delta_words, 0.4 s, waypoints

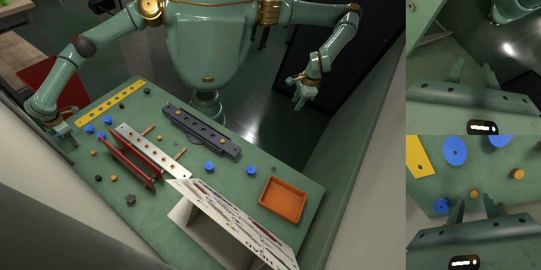R -573 748 508, -1 100 0, 79 0 -62, 42. L 422 626 624, 0 100 0, 5 0 100, 42. Base. Camera 1657, 2 81 58, 100 -2 0

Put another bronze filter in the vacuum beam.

R right 2 down 32 near 2 L right 0 B500500500
